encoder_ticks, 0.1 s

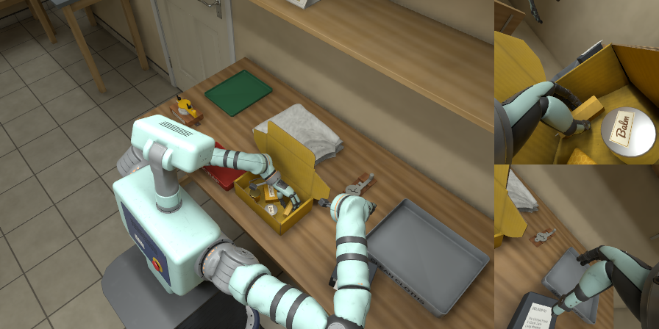R joints 49 104 -23 125 -117 81 -156, 445 -340 285, -1 0 -100, 100 0 -1, 81, tips 13 -10 103, 18 89 104, 3 90 105. L joints 49 27 -50 91 91 -50 -9, 456 -71 25, -8 -39 -92, -32 88 -35, 25, tips 12 -19 105, 17 -56 105, 3 -57 105. Torso joints 226. Base. Camera -132 -576 1269, 38 49 -78, 75 -66 -4
2604,3234,1788,3470,715,2965,269,81,13,-10,103,18,89,104,3,90,105,2607,2355,1475,3085,3078,1480,1950,25,12,-19,105,17,-56,105,3,-57,105,226,0,0,2048

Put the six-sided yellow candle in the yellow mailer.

2604,3234,1789,3470,716,2965,269,81,13,-10,103,18,89,104,3,90,105,2607,2354,1474,3084,3077,1479,1950,27,12,-17,105,17,-58,105,3,-57,105,226,0,0,2048
